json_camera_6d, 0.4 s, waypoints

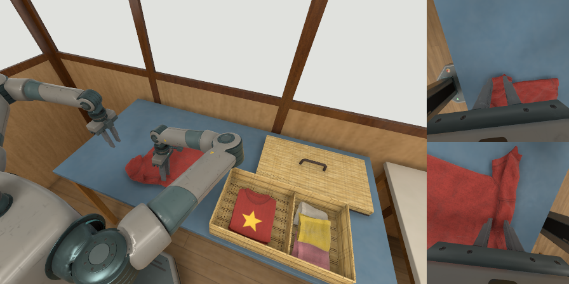R -246 173 994, -7 79 60, -25 57 -78, 33. L -501 2 983, 1 67 74, 38 -69 61, 30. Base. Camera 1658, 1 -69 -72
{"right": {"position": [-0.246, 0.173, 0.994], "rotation": [0.966, 0.203, -0.160, -0.250, 0.572, -0.781], "gripper": 0.033}, "left": {"position": [-0.501, 0.002, 0.983], "rotation": [-0.926, -0.274, 0.261, 0.378, -0.693, 0.614], "gripper": 0.030}, "base": [0.000, 0.000, 0.000]}

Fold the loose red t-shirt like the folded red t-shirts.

{"right": {"position": [-0.246, 0.182, 1.004], "rotation": [0.969, 0.199, -0.147, -0.237, 0.575, -0.783], "gripper": 0.033}, "left": {"position": [-0.501, 0.002, 0.983], "rotation": [-0.926, -0.275, 0.260, 0.378, -0.693, 0.614], "gripper": 0.030}, "base": [0.000, 0.000, 0.000]}
